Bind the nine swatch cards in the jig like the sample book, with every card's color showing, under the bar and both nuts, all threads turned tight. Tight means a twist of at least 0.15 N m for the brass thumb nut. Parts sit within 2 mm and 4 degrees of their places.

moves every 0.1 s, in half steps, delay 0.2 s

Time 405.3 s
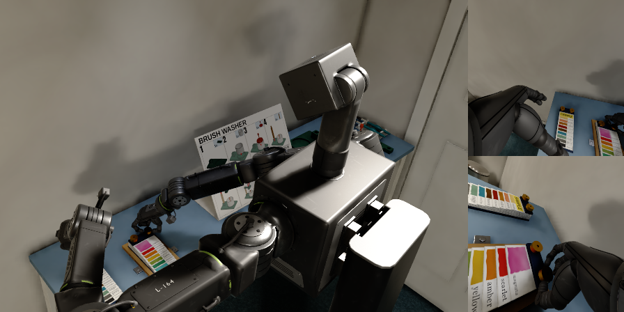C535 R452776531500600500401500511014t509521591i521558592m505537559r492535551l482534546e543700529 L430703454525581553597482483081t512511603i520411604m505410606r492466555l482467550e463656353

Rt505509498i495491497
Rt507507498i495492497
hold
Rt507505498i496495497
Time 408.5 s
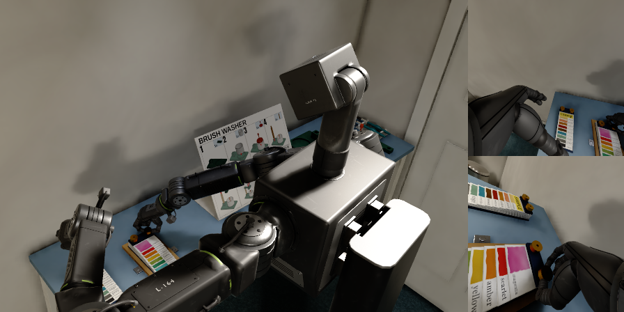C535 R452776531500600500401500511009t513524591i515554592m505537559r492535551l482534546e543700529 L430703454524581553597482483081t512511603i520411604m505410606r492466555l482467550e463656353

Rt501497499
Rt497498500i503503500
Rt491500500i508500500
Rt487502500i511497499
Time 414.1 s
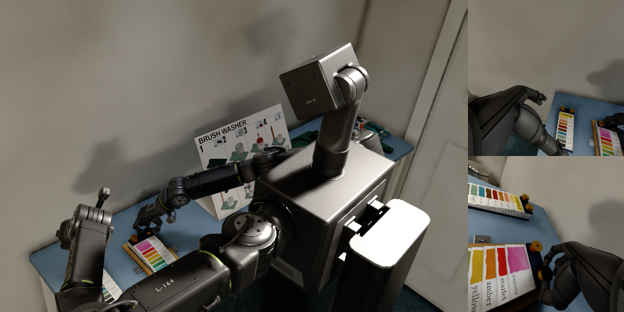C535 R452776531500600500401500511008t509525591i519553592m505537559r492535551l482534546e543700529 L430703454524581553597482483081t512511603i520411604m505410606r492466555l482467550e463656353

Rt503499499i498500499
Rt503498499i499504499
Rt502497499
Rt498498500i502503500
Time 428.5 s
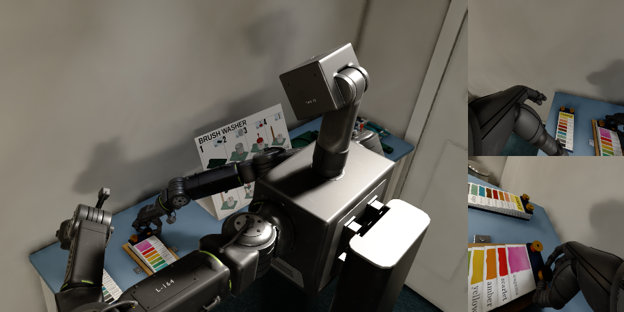C535 R452776531500600500401500511015t513520591i518558592m505537559r492535551l482534546e543700529 L430703454524581553597482483081t512511603i520411604m505410606r492466555l482467550e463656353

Rt502508499i498492499
Rt506510498i495490497
Rt507507498i495493497
hold
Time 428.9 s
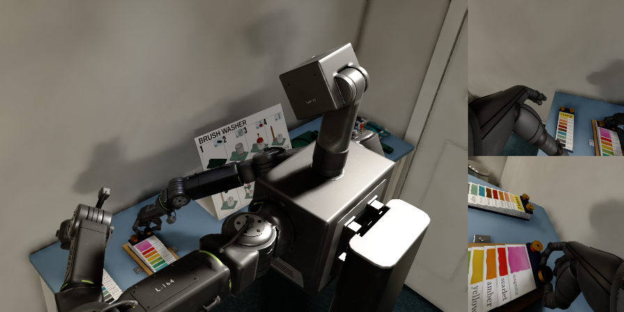C535 R452776531500600500401500511006t503525591i526552592m505537559r492535551l482534546e543700529 L430703454525581553597482483081t512511603i520411604m505410606r492466555l482467550e463656353

Rt507505498
Rt507505498i495495497
Rt508505498i495495497
Rt508506497i494495497
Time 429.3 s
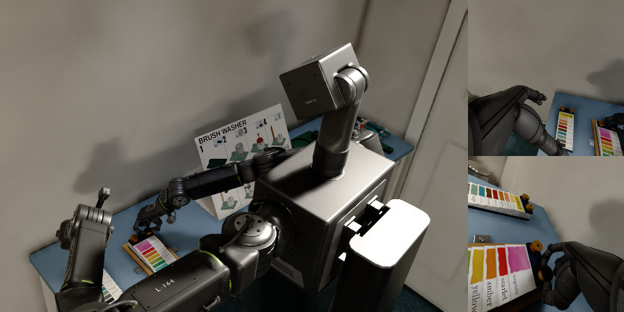C535 R452776531500600500401500511005t505526591i524551592m505537559r492535551l482534546e543700529 L430703454525581553597482483081t512511603i520411604m505410606r492466555l482467550e463656353

Rt508506497i495494497
Rt508506497
hold
Rt503499499i499500499
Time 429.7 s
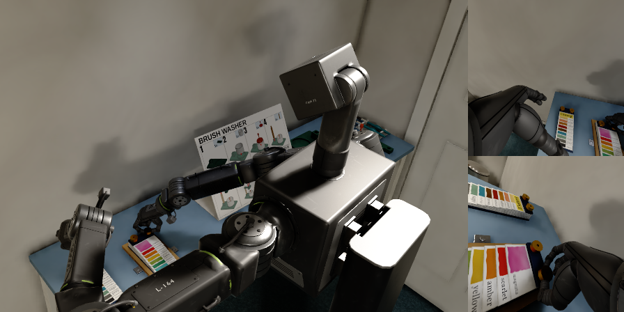C535 R452776531500600500401500511008t511524591i517554592m505537559r492535551l482534546e543700529 L430703454524581553597482483081t512511603i520411604m505410606r492466555l482467550e463656353

Rt502498499i499503499
Rt502497499i499504499
Rt499498500i501503500
Rt494499500i506501500
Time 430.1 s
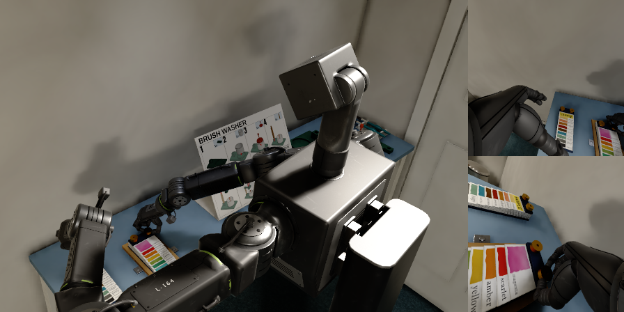C535 R452776531500600500401500511011t515522591i515555592m505537559r492535551l482534546e543700529 L430703454525581553597482483081t512511603i520411604m505410606r492466555l482467550e463656353

Rt488501500i510498500
Rt487503500i510496500
Rt492504500i506495500
Rt499507499i501493499
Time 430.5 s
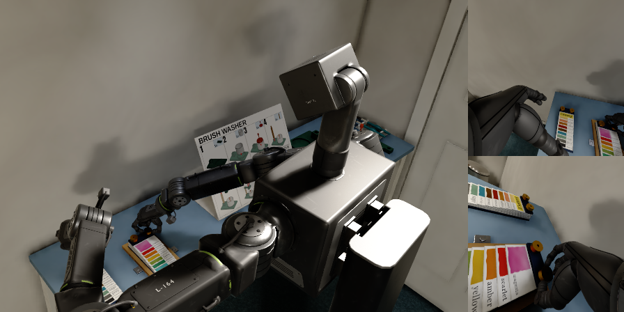C535 R452776531500600500401500511014t510521591i520558592m505537559r492535551l482534546e543700529 L430703454525581553597482483081t512511603i520411604m505410606r492466555l482467550e463656353

Rt505509499i497491498
Rt506509498i495491497
Rt507506499i496494498
Ri496495497
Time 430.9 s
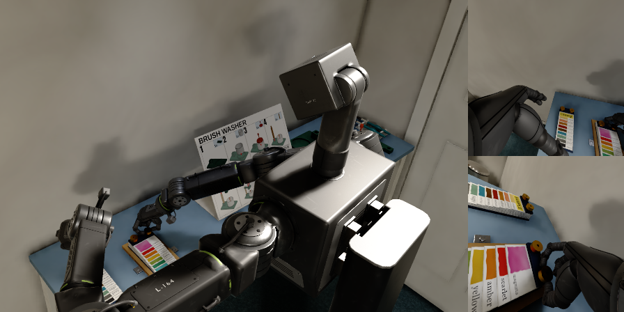C535 R452776531500600500401500511005t503526590i525550591m505537559r492535551l482534546e543700529 L430703454525581553597482483081t512511603i520411604m505410606r492466555l482467550e463656353

Rt507505498i495495497
Rt508505497i495495497
Rt508505497i494495497
Rt509506497i495495497
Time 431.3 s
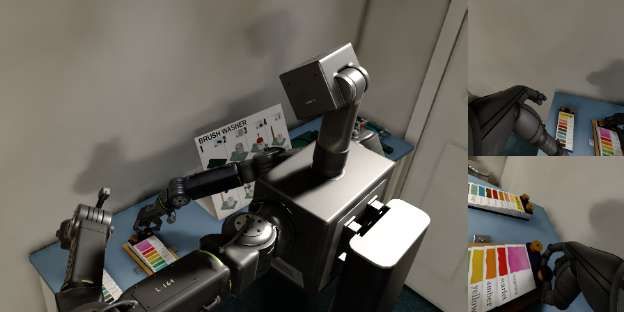C535 R452776531500600500401500511005t505526591i524551592m505537559r492535551l482534546e543700529 L430703454524581553597482483081t512511603i520411604m505410606r492466555l482467550e463656353

Rt508506497i495494497
Rt507507497
hold
Rt502499499i499501500
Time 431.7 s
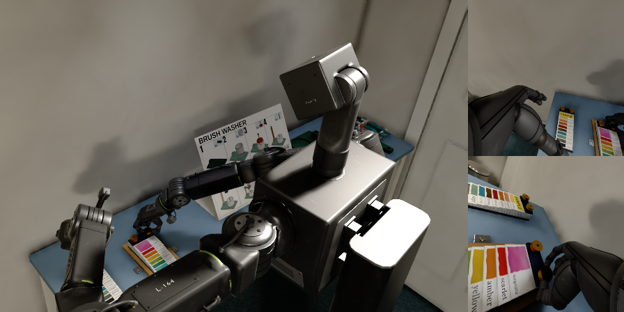C535 R452776531500600500401500511009t512524591i517554592m505537559r492535551l482534546e543700529 L430703454524581553597482483081t512511603i520411604m505410606r492466555l482467550e463656353

Rt502497499i499504500
Rt501497499
Rt496498500i504503500
Rt490500500i509499499
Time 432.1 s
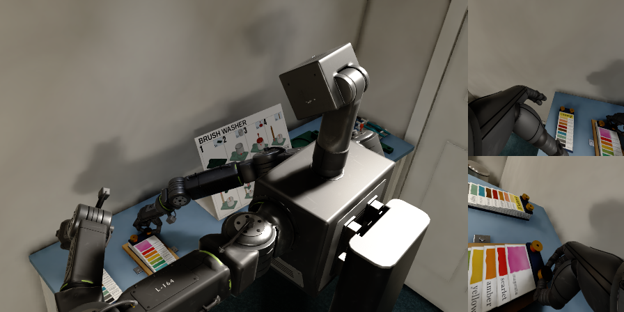C535 R452776531500600500401500511012t515522591i514556592m505537559r492535551l482534546e543700529 L430703454525581553597482483081t512511603i520411604m505410606r492466555l482467550e463656353

Rt487502500i512496499
Rt490504500i508495500
Rt497506500i503494500
Rt503508499i498492498
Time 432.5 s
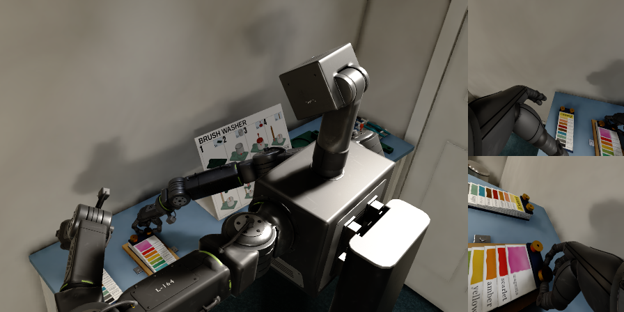C535 R452776531500600500401500511014t509521591i520557592m505537559r492535551l482534546e543700529 L430703454524581553597482483081t512511603i520411604m505410606r492466555l482467550e463656353

Rt506510498i495491497
Rt506507498
Rt506505498
Rt507505498i495495497
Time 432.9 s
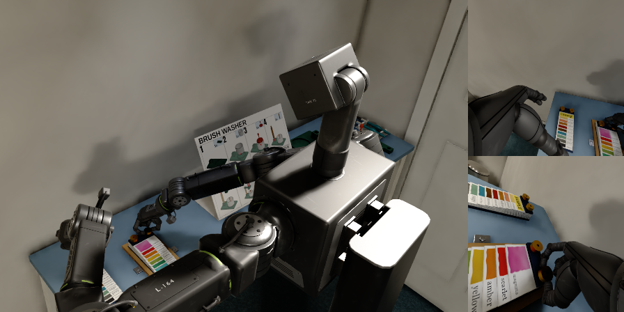C535 R452776531500600500401500511004t504527591i525550591m505537559r492535551l482534546e543700529 L430703454525581553597482483081t512511603i520411604m505410606r492466555l482467550e463656353

Rt508505498
Rt508505498i494495497
Rt509506497i495495497
Ri495494497
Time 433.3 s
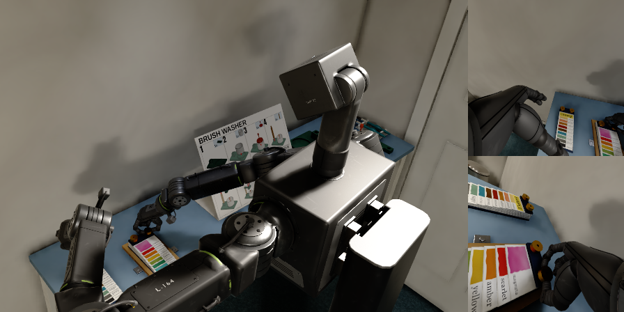C535 R452776531500600500401500511007t507525591i522552592m505537559r492535551l482534546e543700529 L430703454525581553597482483081t512511603i520411604m505410606r492466555l482467550e463656353

Rt508507496
hold
Rt503499499i499500499
Rt502498499i499503499
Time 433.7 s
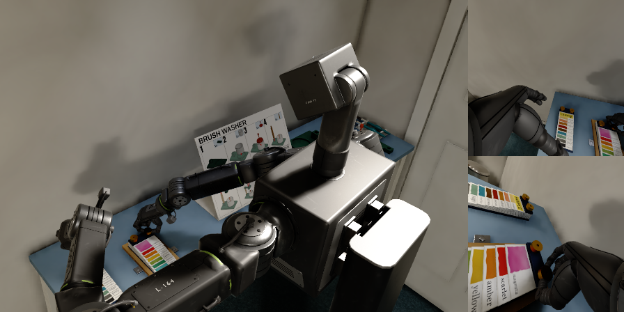C535 R452776531500600500401500511009t514524591i516554592m505537559r492535551l482534546e543700529 L430703454525581553597482483081t512511603i520411604m505410606r492466555l482467550e463656353

Rt501497500i499504500
Rt498498500i502503500
Rt492499500i507501500
Rt488501500i511498500
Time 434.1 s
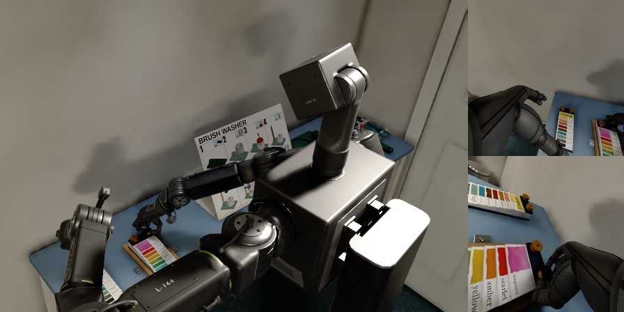C535 R452776531500600500401500511013t516522591i515557592m505537559r492535551l482534546e543700529 L430703454525581553597482483081t512511603i520411604m505410606r492466555l482467550e463656353

Rt488503500i510496500
Rt494505500i505494500
Rt500507499i499492498
Rt505509498i495491497
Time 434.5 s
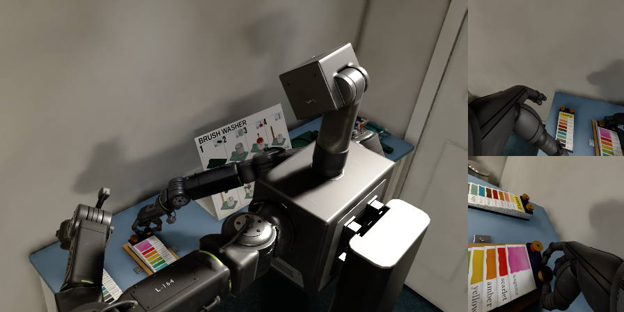C535 R452776531500600500401500511011t503522591i526555592m505537559r492535551l482534546e543700529 L430703454524581553597482483081t512511603i520411604m505410606r492466555l482467550e463656353

Rt507507498i495492497
hold
Rt507505498i496495497
Rt507505498i495495497
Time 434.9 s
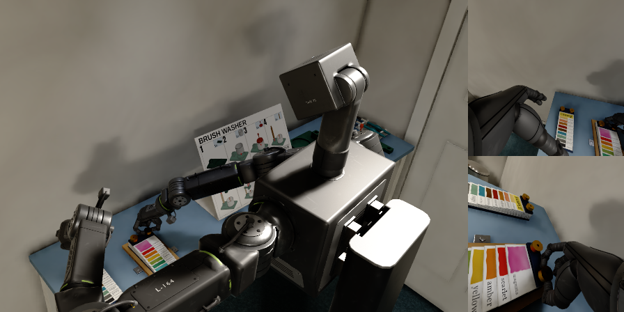C535 R452776531500600500401500511004t504526591i524550591m505537559r492535551l482534546e543700529 L430703454525581553597482483081t512511603i520411604m505410606r492466555l482467550e463656353

Rt508505498i495495497
Rt508506497i495495497
Rt508506497i495494497
Rt508506497i495494497
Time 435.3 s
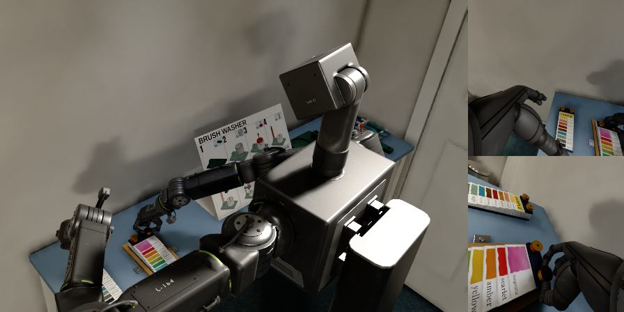C535 R452776531500600500401500511007t508525591i521552592m505537559r492535551l482534546e543700529 L430703454525581553597482483081t512511603i520411604m505410606r492466555l482467550e463656353

hold
Rt503499499i498500499
Rt502498499i499502500
Rt502497499i500504500
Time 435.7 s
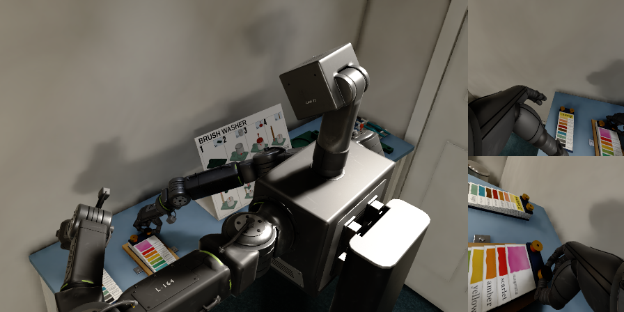C535 R452776531500600500401500511009t514524591i515554592m505537559r492535551l482534546e543700529 L430703454525581553597482483081t512511603i520411604m505410606r492466555l482467550e463656353

Rt500498500
Rt495499500i505502500
Rt489501500i510499500
Rt487502500i511496500
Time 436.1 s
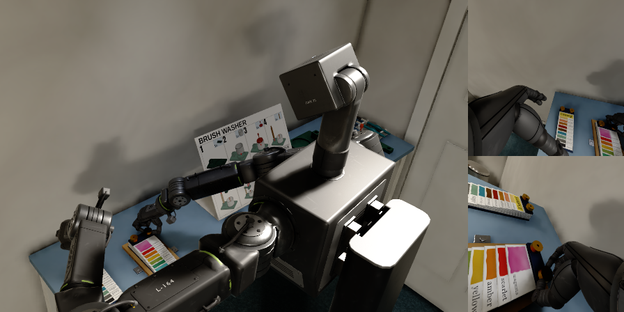C535 R452776531500600500401500511014t515521591i515558592m505537559r492535551l482534546e543700529 L430703454525581553597482483081t512511603i520411604m505410606r492466555l482467550e463656353

Rt491504500i507495500
Rt497506500i501493499
Rt504509499i497491498
Rt506509498i495491497
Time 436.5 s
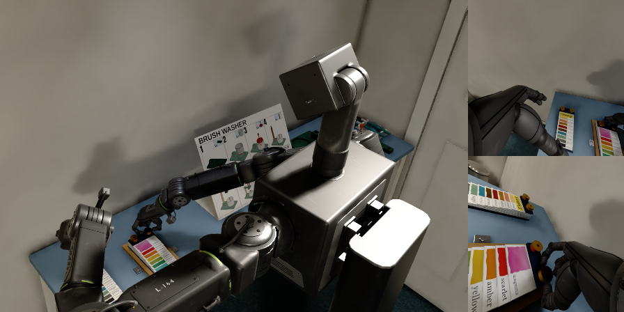C535 R452776531500600500401500511010t502523591i526554592m505537559r492535551l482534546e543700529 L430703454524581553597482483081t512511603i520411604m505410606r492466555l482467550e463656353

Rt507506498
hold
Rt507505498i495495497
Rt508505498
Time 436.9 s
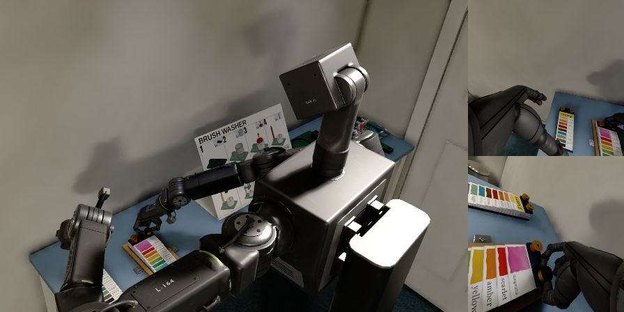C535 R452776531500600500401500511004t504527591i524550592m505537559r492535551l482534546e543700529 L430703454525581553597482483081t512511603i520411604m505410606r492466555l482467550e463656353

Rt508505497i494495496
Rt509506497
Ri495494496
Rt507507497i497493497
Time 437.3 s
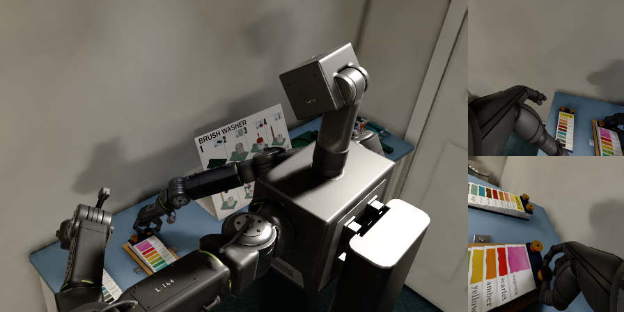C535 R452776531500600500401500511007t508525591i521552592m505537559r492535551l482534546e543700529 L430703454525581553597482483081t512511603i520411604m505410606r492466555l482467550e463656353

Rt506507497
Rt503499499i499501500
Rt502497499i500504500
Rt501497499
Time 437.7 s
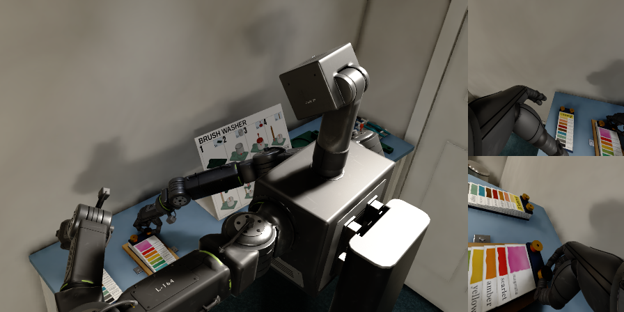C535 R452776531500600500401500511010t515523591i515554592m505537559r492535551l482534546e543700529 L430703454525581553597482483081t512511603i520411604m505410606r492466555l482467550e463656353

Rt497498500i503503500
Rt491500500i508500499
Rt487502500i511497499
Rt488503500i509496500
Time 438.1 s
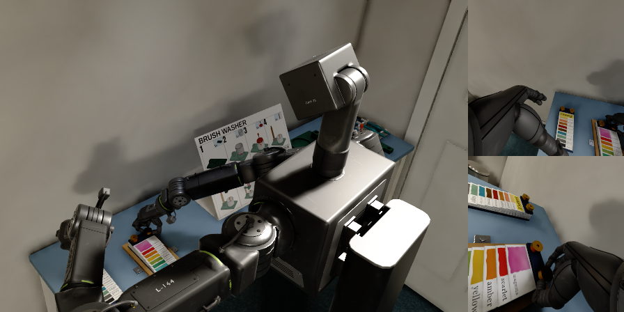C535 R452776531500600500401500511015t514520591i516558592m505537559r492535551l482534546e543700529 L430703454524581553597482483081t512511603i520411604m505410606r492466555l482467550e463656353

Rt495505500i504494500
Rt502508499i499492499
Rt506510498i495490497
Rt507507499
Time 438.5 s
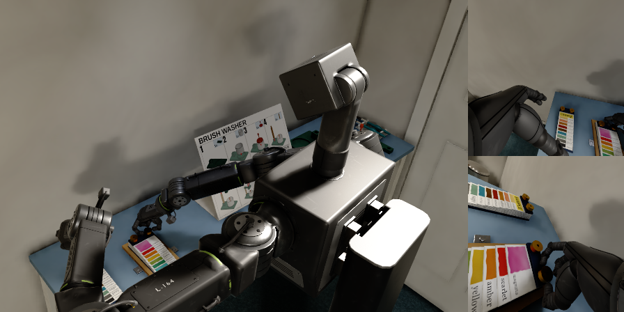C535 R452776531500600500401500511008t502524591i526553592m505537559r492535551l482534546e543700529 L430703454525581553597482483081t512511603i520411604m505410606r492466555l482467550e463656353

hold
Rt507505498i495495497
Rt507505498
Rt508505497i494495497
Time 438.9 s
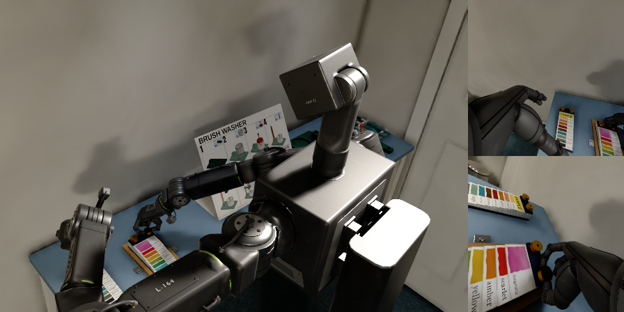C535 R452776531500600500401500511004t505527591i525550592m505537559r492535551l482534546e543700529 L430703454524581553597482483081t512511603i520411604m505410606r492466555l482467550e463656353

Rt509506497i495495497
Rt509506497i495494497
R503500500i496493497
Rt506507497
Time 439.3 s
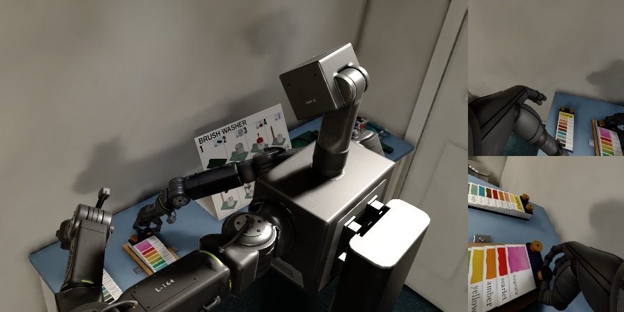C535 R452776531500600500401500511008t510525591i519553592m505537559r492535551l482534546e543700529 L430703454524581553597482483081t512511603i520411604m505410606r492466555l482467550e463656353

Rt503499499i498500499
Rt502498499i499503499
Rt502497499i500505499
Rt499498500i501503500
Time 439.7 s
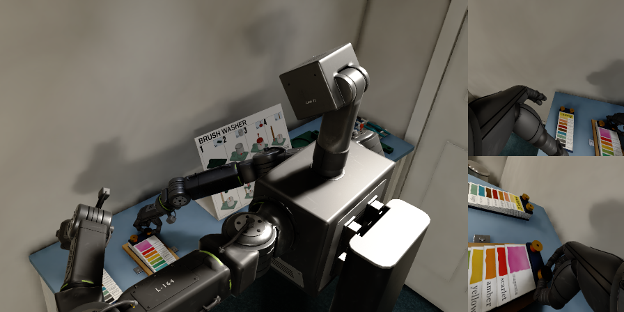C535 R452776531500600500401500511011t515523591i514555592m505537559r492535551l482534546e543700528 L430703454525581553597482483081t512511603i520411604m505410606r492466555l482467550e463656353

Rt493499500i506501500
Rt488501500i510498500
Rt487503500i511496500
Rt492504500i506495500
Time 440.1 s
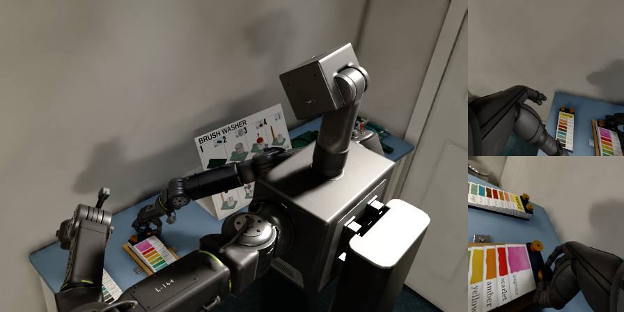C535 R452776531500600500401500511015t512520591i518558592m505537559r492535551l482534546e543700528 L430703454525581553597482483081t512511603i520411604m505410606r492466555l482467550e463656353

Rt499507499i500493499
Rt505509499i496491498
Rt506509498i495491497
Rt507506499i496494498
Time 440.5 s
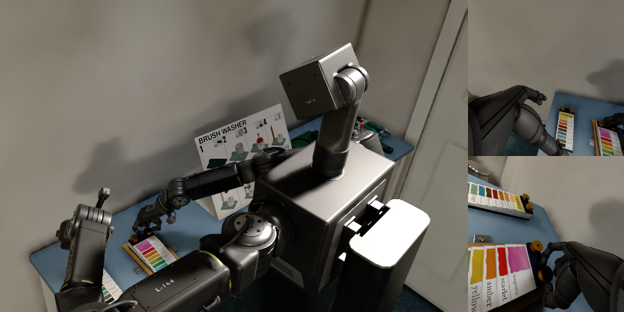C535 R452776531500600500401500511006t503526590i525552591m505537559r492535551l482534546e543700528 L430703454524581553597482483081t512511603i520411604m505410606r492466555l482467550e463656353

Rt507505498
Rt508505498i496495497
Rt508505497i495495496
Rt508505497i494495496
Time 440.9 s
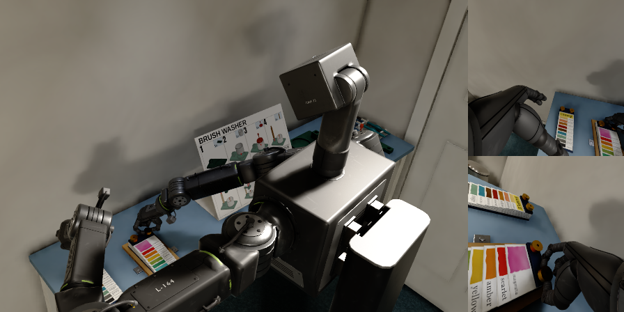C535 R452776531500600500401500511005t505526591i523551592m505537559r492535551l482534546e543700528 L430703454524581553597482483081t512511603i520411604m505410606r492466555l482467550e463656353

Rt509506497i495494497
Rt508506497i496493497
Rt507507497i498493497
hold
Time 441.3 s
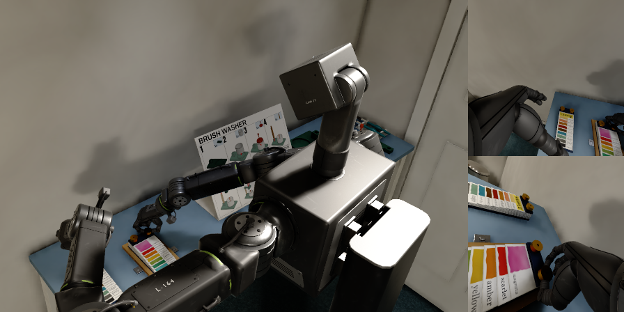C535 R452776531500600500401500511008t511524591i517554592m505537559r492535551l482534546e543700528 L430703454524581553597482483081t512511603i520411604m505410606r492466555l482467550e463656353

Rt502505498i500495498
Rt502500499i500501499
Rt502497499i499505500
hold
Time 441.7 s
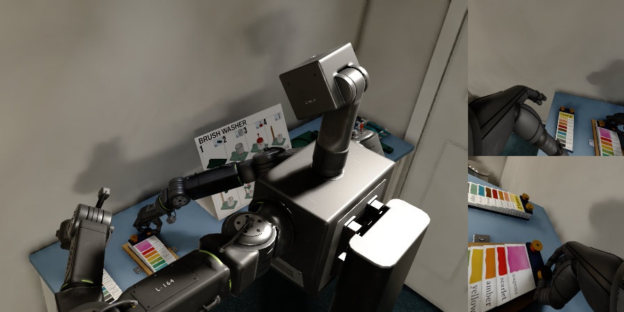C535 R452776531500600500401500511010t514523591i515554592m505537559r492535551l482534546e543700528 L430703454525581553597482483081t512511603i520411604m505410606r492466555l482467550e463656353

Rt500498500
Ri500501500
Ri501500500
Ri500500499
